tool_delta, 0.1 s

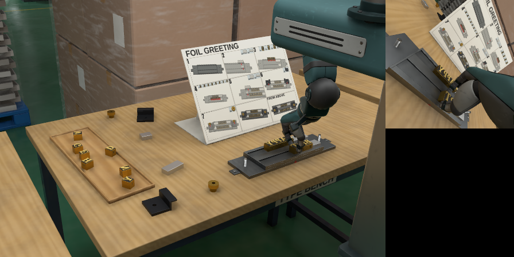R 301 557 1066, 21 97 11, -42 -1 91, 12, tips 15 28 124, 15 65 125, 7 44 66. Base. Camera 1450, 1 43 90, 100 -1 0

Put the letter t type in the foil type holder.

R500500501500500500488t500503500i500497499m500499500 B500500500
